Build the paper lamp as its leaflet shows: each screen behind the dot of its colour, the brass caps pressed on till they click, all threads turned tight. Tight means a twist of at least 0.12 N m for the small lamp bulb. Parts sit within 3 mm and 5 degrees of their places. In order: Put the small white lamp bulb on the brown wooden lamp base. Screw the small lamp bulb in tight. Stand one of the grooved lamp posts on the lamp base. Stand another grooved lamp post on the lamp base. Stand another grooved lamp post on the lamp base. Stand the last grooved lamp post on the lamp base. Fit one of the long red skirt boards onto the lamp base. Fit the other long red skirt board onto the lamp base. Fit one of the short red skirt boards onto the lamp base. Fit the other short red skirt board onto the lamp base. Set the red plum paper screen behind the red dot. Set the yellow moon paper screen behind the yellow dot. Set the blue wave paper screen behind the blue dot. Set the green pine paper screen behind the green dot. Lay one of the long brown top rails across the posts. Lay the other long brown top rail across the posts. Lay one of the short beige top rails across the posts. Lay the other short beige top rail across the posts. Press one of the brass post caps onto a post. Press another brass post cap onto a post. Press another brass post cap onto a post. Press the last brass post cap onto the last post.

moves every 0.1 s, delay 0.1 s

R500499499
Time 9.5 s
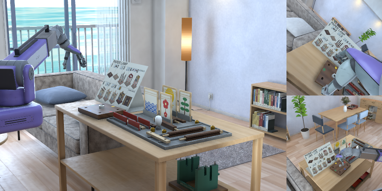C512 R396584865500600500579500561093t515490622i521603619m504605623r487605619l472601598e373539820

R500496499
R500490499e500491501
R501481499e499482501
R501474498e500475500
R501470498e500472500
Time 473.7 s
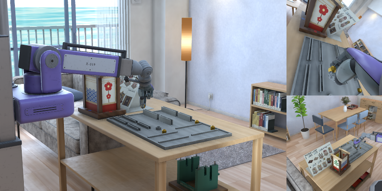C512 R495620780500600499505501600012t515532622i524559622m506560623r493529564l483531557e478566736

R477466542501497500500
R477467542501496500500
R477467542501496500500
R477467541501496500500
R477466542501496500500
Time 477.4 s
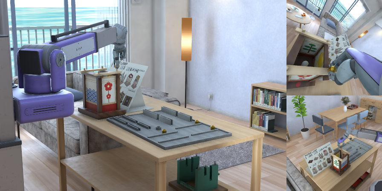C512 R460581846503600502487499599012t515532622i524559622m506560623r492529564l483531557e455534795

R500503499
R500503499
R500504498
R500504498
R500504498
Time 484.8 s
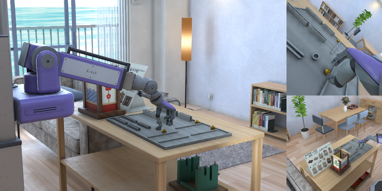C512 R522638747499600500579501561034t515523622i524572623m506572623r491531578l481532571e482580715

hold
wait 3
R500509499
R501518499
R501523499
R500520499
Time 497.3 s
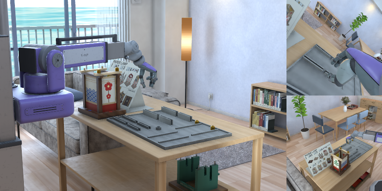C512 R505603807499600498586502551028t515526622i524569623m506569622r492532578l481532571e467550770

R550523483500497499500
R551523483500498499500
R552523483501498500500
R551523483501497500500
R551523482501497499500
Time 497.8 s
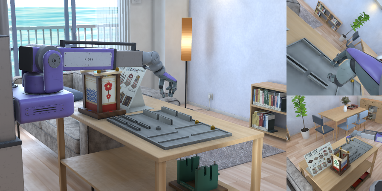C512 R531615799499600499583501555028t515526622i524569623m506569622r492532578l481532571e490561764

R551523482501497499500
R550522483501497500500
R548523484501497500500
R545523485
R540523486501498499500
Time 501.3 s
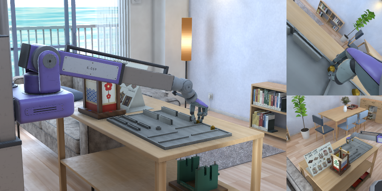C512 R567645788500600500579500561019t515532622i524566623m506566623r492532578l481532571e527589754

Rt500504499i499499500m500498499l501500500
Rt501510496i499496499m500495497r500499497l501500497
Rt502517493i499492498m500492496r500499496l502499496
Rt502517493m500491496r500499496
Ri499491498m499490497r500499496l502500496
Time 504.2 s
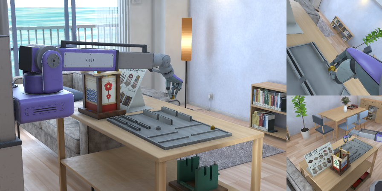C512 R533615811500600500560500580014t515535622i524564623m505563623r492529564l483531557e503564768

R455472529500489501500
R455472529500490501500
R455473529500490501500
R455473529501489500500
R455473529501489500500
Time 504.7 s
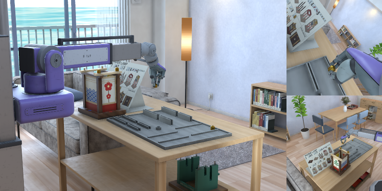C512 R511602826500600499545501589014t515535622i524564623m505563623r492529564l483531557e487552778

R455472529500490501500
R455472530500490501500
R456472530500489501500
R456473529501489500500
R455473529501490500500
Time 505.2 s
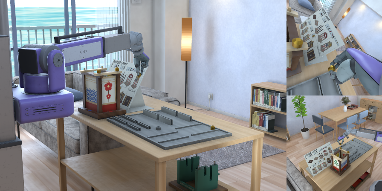C512 R488589841500600499528501596014t515535622i524564623m505563623r492529564l483531557e473541790

R454475529501490501500
R454477530500489501500
R453479531500489501500t500515494m501491496
R453482531500489500500
R452485531501489500500
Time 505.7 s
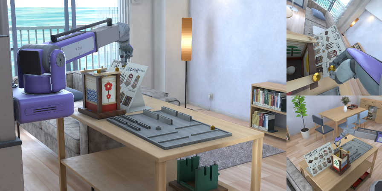C512 R466578856500600499511501599014t514535622i524564623m506564623r492529564l483531557e458532804

R451488532501489501500
R452491531500489501500
R457495528500490501500t503516494
R463499524501491500500
R471506518501493500500
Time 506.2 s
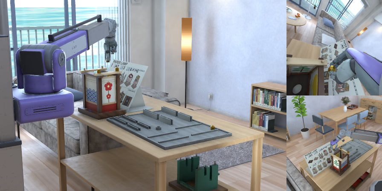C512 R443575871500600499493501600014t514535622i524563623m507564623r492529564l483531557e443527819

R479510512501495500500
R489508506
hold
hold
hold
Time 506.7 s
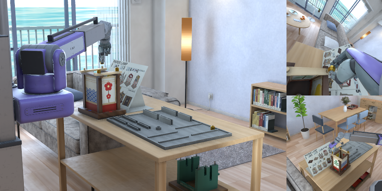C512 R436578876500600500487500599014t514535622i524563623m507564623r492529564l483531557e437530825

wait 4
R500500499500500501500
R501503499501500502500
R501505498502500502500t504516494
R501505498502500502500
R501504498
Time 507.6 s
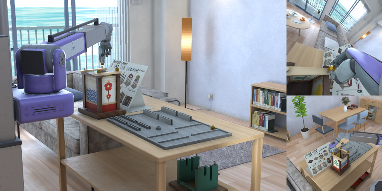C512 R436580876498600501487498599014t515534622i524564623m507564623r492529564l483531557e438532824

R501503499501500501500
R500503499
R500503498
R500504498
R500504499
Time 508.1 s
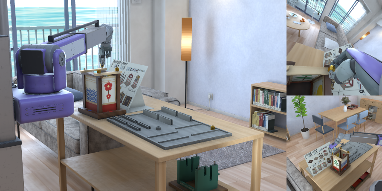C512 R436582876497600502487497599014t516534622i524564623m507563623r492529564l483531557e439534823

R500504499
R500503499
R500502498
R500501499
R500502499
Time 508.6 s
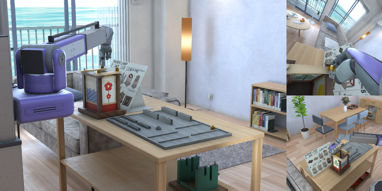C512 R436584876497600502487497599014t516534622i524564623m507563623r492529564l483531557e439536823

R500503499
R500503499
R500499499
hold
hold
hold
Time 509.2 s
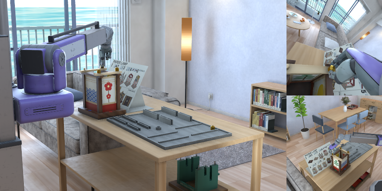C512 R436584876497600502487497599014t516534622i524564623m507563623r492529564l483531557e439536823

Rt501516494
hold
Rt501510497i499494499m499494498r500500499
Rt500502500i500499500m500499500r500500499l501500500
Rt500499500i500501500m500501500r499500500l499500500
Rr499500500l500500501
Rt500499500i500501500m500501500r500500499l500500501
Ri500501500m500501500r501500500l501500500
Rt500497500i500504500m500504500
Rt500491500i500507500m500508500r500500503l500500502
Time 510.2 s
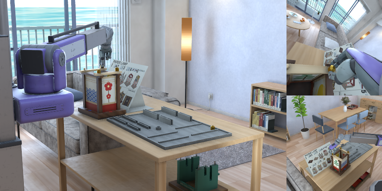C512 R436584876497600502487497599018t515532622i524566623m506565623r492529564l482531557e439537823

Rm500506500r499501506l500499506
Ri500503500m500503500l500501510
Rt500498500l501500508
Ri500499500r500500505l500501507
Rr500500505l500501506
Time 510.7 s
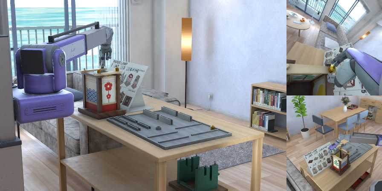C512 R436584876497600502487497599034t515523622i524572623m506572623r492530571l482531564e439537823

Rr500501504l500502505
Rr500501502l500501502
Rr500501501l500501502
hold
R500498498
R503490496
R507479493500502500500t500502500i500498500m500499500l501500500
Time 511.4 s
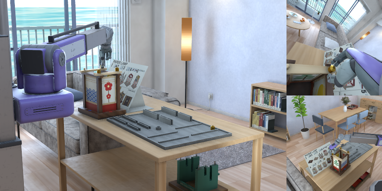C512 R436584876497600502487497599033t515523622i524571623m506572623r492531578l481532571e439537823

R515474486500504500500t500503500
R524475479500506500500t500508498i499495499m500496499r500500498l501500499
R533481473500508500500t500501500i500499500m500498500r499500500l501500500
R539487468500510500500
R543494465499511499500r500500501l500500501
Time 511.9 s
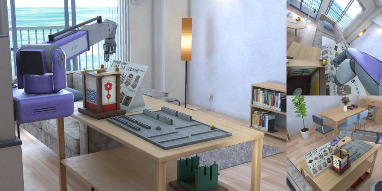C512 R445574869497600503494497600025t515528621i524568623m506569622r491531577l482532570e445528816

R545499463499512499500t500499500
R545504463499512499500
R545509463500512500500
R544513464500511500500
R544517464499511499500
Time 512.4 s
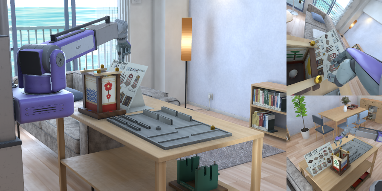C512 R467575852498600503514498599028t515526622i524569623m506569623r492531578l481532571e458529800

R543519465499511499500
R543520465499512499500
R543520465500511500500
R543521464499511500500
R544521464499511499500
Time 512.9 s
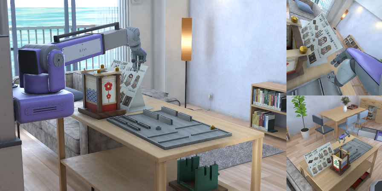C512 R489585835498600503533498595028t515526622i524569623m506569623r492531578l482532571e471537785

R543520464499512499500
R543521464500511499500
R543520464500511499500
R543521465499511499500
R543520465499512500500
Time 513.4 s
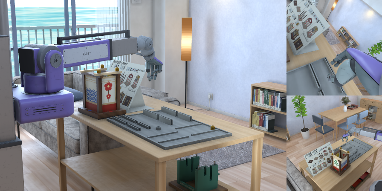C512 R510595818499600502550498587028t515526622i524569623m506569623r492531578l482532571e484546772

R543521465499512500500
R543520465500511499500
R543520464500511499500
R543520464499511499500
R543520465499511500500
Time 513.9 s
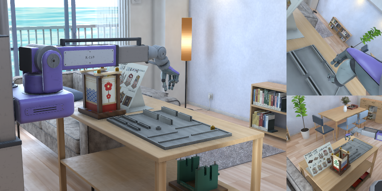C512 R532606802499600502566499576028t515526622i524569623m506569623r492531578l482532571e498555760

R543521465499511500500
R543521465499511499500
R543520465500511499500
R542520465500511499500
R543520465500512499500
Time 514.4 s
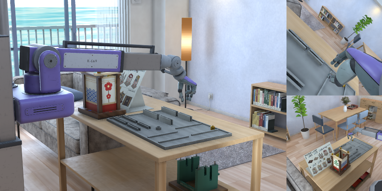C512 R554617785499600501578500562028t515526622i524569623m506569623r492531578l482532571e514564750

R542520465499512500500
R542521465499511500500
R539521467499510499500
R535521472499509499500
R527522478500507499500
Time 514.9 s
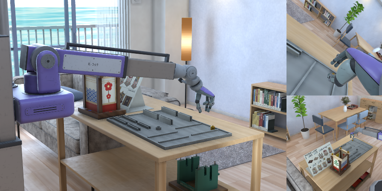C512 R575628769499600500589500546028t515526622i524569623m506569623r492531578l482532571e530573740

R520522483500506500500
R510517490
R504508495
hold
hold
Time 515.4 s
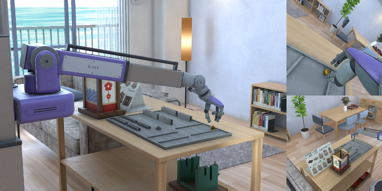C512 R584637762499600500592501539028t515526622i524569623m506569623r492531578l482532571e538581736

hold
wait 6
R499508499
R499517500500500499500
R499522500
R499520500
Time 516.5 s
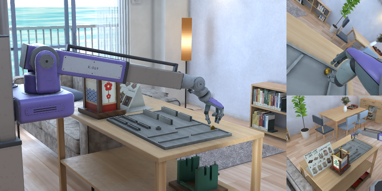C512 R584640762500600500592500539028t515526622i524569623m506569623r492531578l482532571e537584736

R499512499
hold
hold
Rt500502500i500497500m500499500
Rt500505500i500494500m500495500
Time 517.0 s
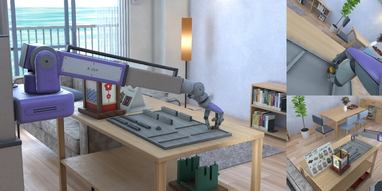C512 R584645762501600500592499539028t515526622i524569623m506569623r492531578l482532571e537589737

Ri500494500
Rt500504500i500494499
Rt500504500i500494499m500495500
Rt500504500m500495500
Rt500499500i499501500m500495500
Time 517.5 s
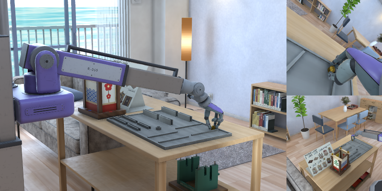C512 R583646762500600500592500539017t515531622i524563623m506564623r492531578l482532571e537589737

Rt501505498i499499500m500499499r500500499
Rt501512496i498496499m500496498r500499496l501500497
Rt501515495i499494498l502499496
Rt501513496m499495498r500499496
Ri499493499m499494498r500499496l502500496
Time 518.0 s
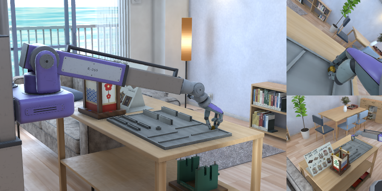C512 R583646762500600500592500539015t515532622i524562623m507562623r492531576l482532568e537589737

Rr500499496l502500496
Rr500499496l501499496
Rr500499496l501499496
hold
Rt501513496r500499496l501500497
hold
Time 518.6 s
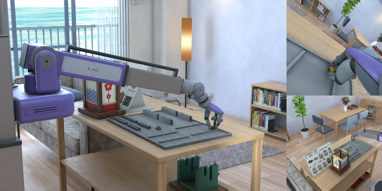C512 R583646762500600500592500539014t515532622i524562623m506562623r492529570l484530561e537589737

Rt501514495m500494497r500499496l500500498
Ri499493498r500500496l500501499
Rl500501499
hold
hold
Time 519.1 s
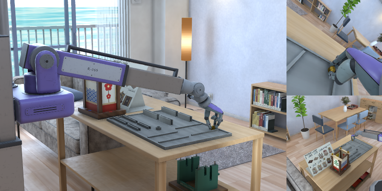C512 R583646762500600500592500539014t514532622i524562623m506562622r492528566l483531557e537589737

R497488501r500500497
R493478503500499500500
R486472507500497500500
R478473512500495500500
R468475518500493500500
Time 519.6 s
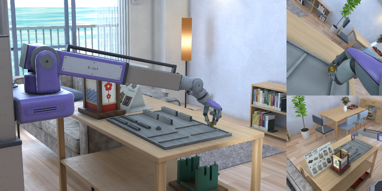C512 R581639763500600500592500540014t514533622i524562623m506562622r492528564l483531557e535584737

R461476521500491500500
R455475524500490500500
R452475526500490501500t502516494i498492498m500492497
R452475527500490501500t502517494i498491498
R452474527500489501500
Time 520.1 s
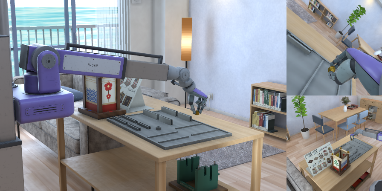C512 R562628774501600500585500553014t514533622i524562623m506562622r492528564l483531557e519573743

R451475527501489500500
R451475527501489500500
R451475527500489501500
R451475527500489501500
R452475527500489501500
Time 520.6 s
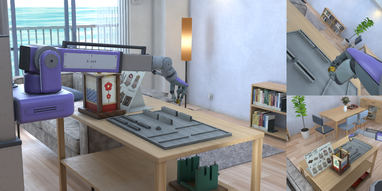C512 R538616787501600500574500567014t514533622i523562623m506562622r492528564l483531557e500563750

R452475527501489501500
R452475527501489501500
R452475527500489501500
R452475527500490501500
R452475527500490500500
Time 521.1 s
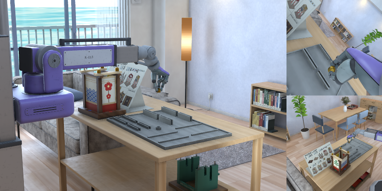C512 R514604801500600500560500580014t514533622i523562623m506562622r492528564l483531557e483553758

R451475527501489500500
R451475526501489501500
R452475526500489501500
R452475526500489501500
R452474527500489501500
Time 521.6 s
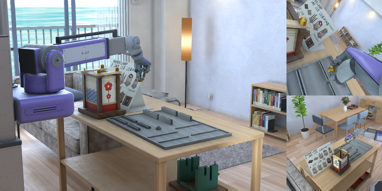C512 R490592814501600499545500589014t514533622i523562623m506562622r492528564l483531557e467543767

R452475527501489501500
R452475527501489501500
R451476526500489501500
R451477527500489500500
R451481527500489500500
